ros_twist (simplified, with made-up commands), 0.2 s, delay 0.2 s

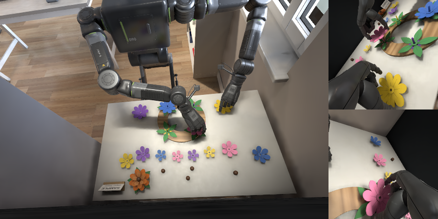R 455 238 72, 0 0 -100, 77 64 0, 53, tips 15 0 124, 15 92 125, 7 43 69, -10 41 61, -22 40 55. L 318 413 44, 0 1 -100, -83 56 0, 61, tips 15 5 124, 14 -99 125, 6 -44 74, -10 -40 66, -22 -39 59. Base. Camera 786 154 868, -49 -8 -87, 4 99 -12

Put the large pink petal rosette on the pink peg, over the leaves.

right_twist: {linear: {x: 0.001, y: -0.001, z: -0.052}, angular: {x: 0.00, y: 0.00, z: 0.00}}
right_gripper: {position: 0.038}
right_thumb: {thumb_x: 0.000, thumb_y: 0.000, thumb_z: 0.000}
right_index: {index_x: 0.000, index_y: 0.000, index_z: 0.000}
right_middle: {middle_x: 0.000, middle_y: 0.000, middle_z: 0.000}
right_ring: {ring_x: 0.000, ring_y: 0.000, ring_z: 0.000}
right_little: {little_x: 0.000, little_y: 0.000, little_z: 0.000}
left_twist: {linear: {x: 0.000, y: 0.000, z: 0.000}, angular: {x: 0.00, y: 0.00, z: 0.00}}
left_gripper: {position: 0.061}
left_thumb: {thumb_x: 0.000, thumb_y: 0.000, thumb_z: 0.000}
left_index: {index_x: 0.000, index_y: 0.000, index_z: 0.000}
left_middle: {middle_x: 0.000, middle_y: 0.000, middle_z: 0.000}
left_ring: {ring_x: 0.000, ring_y: 0.000, ring_z: 0.000}
left_little: {little_x: 0.000, little_y: 0.000, little_z: 0.000}
cmd_vel: {linear: {x: 0.000, y: 0.000}, angular: {z: 0.00}}
